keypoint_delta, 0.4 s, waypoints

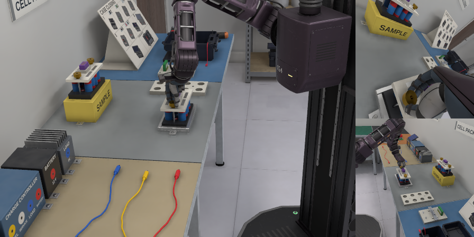R -50 684 1429, 0 100 0, -36 0 93, 17, tips 10 24 104, 21 55 106, 6 53 104, -9 36 47, -18 35 43. Base. Camera 1562, -3 46 89, 100 5 0

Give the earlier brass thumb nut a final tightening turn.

R498499500508501496494501504t500495500i500504500m501504500r501500500l501499501 B500500500
